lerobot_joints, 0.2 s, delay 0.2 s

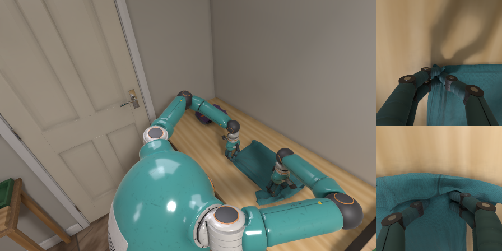R joints 102 52 -85 98 86 -75 -104, 504 -109 779, 0 1 -100, -99 12 0, 35, tips 0 -27 145, 12 26 147, -12 26 147. L joints 108 64 -98 107 -91 65 67, 483 186 778, 1 0 -100, 100 1 1, 0, tips 0 8 145, 12 -4 146, -12 -4 146. Torso joints 405. Base. Camera -89 -435 1654, 36 72 -59, 84 -52 -12
{"right_j1.pos": 101.9, "right_j2.pos": 51.6, "right_j3.pos": -85.0, "right_j4.pos": 98.0, "right_j5.pos": 86.4, "right_j6.pos": -74.8, "right_j7.pos": -103.6, "right_grip.pos": 28, "right_thumb_x.pos": 0.0, "right_thumb_y.pos": -26.5, "right_thumb_z.pos": 145.5, "right_index_x.pos": 11.5, "right_index_y.pos": 25.9, "right_index_z.pos": 146.6, "right_middle_x.pos": -11.5, "right_middle_y.pos": 25.8, "right_middle_z.pos": 146.8, "left_j1.pos": 108.2, "left_j2.pos": 64.2, "left_j3.pos": -98.1, "left_j4.pos": 107.3, "left_j5.pos": -90.8, "left_j6.pos": 65.5, "left_j7.pos": 66.8, "left_grip.pos": 0, "left_thumb_x.pos": 0.0, "left_thumb_y.pos": 7.6, "left_thumb_z.pos": 144.8, "left_index_x.pos": 11.5, "left_index_y.pos": -4.4, "left_index_z.pos": 145.9, "left_middle_x.pos": -11.5, "left_middle_y.pos": -3.8, "left_middle_z.pos": 146.2, "t1.pos": 404.7, "forward.pos": 0.0, "left.pos": 0.0, "turn_left.pos": 0.0}

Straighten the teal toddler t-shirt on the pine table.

{"right_j1.pos": 100.7, "right_j2.pos": 55.4, "right_j3.pos": -84.9, "right_j4.pos": 99.9, "right_j5.pos": 86.1, "right_j6.pos": -74.5, "right_j7.pos": -105.5, "right_grip.pos": 29, "right_thumb_x.pos": 0.0, "right_thumb_y.pos": -27.5, "right_thumb_z.pos": 145.5, "right_index_x.pos": 11.5, "right_index_y.pos": 26.3, "right_index_z.pos": 146.9, "right_middle_x.pos": -11.5, "right_middle_y.pos": 26.0, "right_middle_z.pos": 147.3, "left_j1.pos": 107.9, "left_j2.pos": 64.0, "left_j3.pos": -98.3, "left_j4.pos": 107.0, "left_j5.pos": -91.0, "left_j6.pos": 65.3, "left_j7.pos": 66.7, "left_grip.pos": 0, "left_thumb_x.pos": 0.0, "left_thumb_y.pos": -20.7, "left_thumb_z.pos": 126.7, "left_index_x.pos": 11.5, "left_index_y.pos": 17.6, "left_index_z.pos": 133.7, "left_middle_x.pos": -11.5, "left_middle_y.pos": 19.2, "left_middle_z.pos": 133.2, "t1.pos": 404.4, "forward.pos": 0.0, "left.pos": 0.1, "turn_left.pos": 0.0}
